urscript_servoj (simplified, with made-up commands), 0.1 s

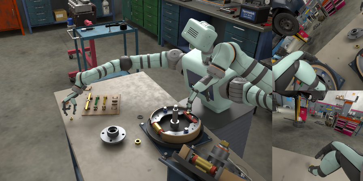R joints 83 59 -57 56 98 -51 57, 772 -309 40, 18 50 -85, 94 -34 0, 14, tips 13 21 104, 13 58 105, 6 37 62. L joints 114 97 -49 119 140 -119 92, 444 280 300, 0 1 -100, -100 0 0, 81, tips 13 10 103, 18 -89 104, 3 -90 105. Torso joints 138. Base. Camera 1031 804 814, -45 -73 -51, -84 54 -3
right: servoj([1.4515, 1.0300, -1.0029, 0.9708, 1.7154, -0.8828, 0.9922])
right: rq_move(210)
right: set_thumb([0.013, 0.021, 0.104])
right: set_index([0.013, 0.058, 0.105])
right: set_middle([0.006, 0.037, 0.062])
left: servoj([1.9913, 1.6947, -0.8483, 2.0687, 2.4400, -2.0815, 1.6123])
left: rq_move(0)
left: set_thumb([0.013, 0.010, 0.103])
left: set_index([0.018, -0.089, 0.104])
left: set_middle([0.003, -0.090, 0.105])
set_torso([0.138])
set_base([0.000, 0.000, 0.0000])

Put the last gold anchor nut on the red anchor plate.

right: servoj([1.4520, 1.0308, -1.0049, 0.9753, 1.7109, -0.8816, 0.9983])
right: rq_move(209)
right: set_thumb([0.013, 0.020, 0.105])
right: set_index([0.013, 0.059, 0.105])
right: set_middle([0.005, 0.037, 0.062])
set_base([0.000, 0.000, 0.0003])
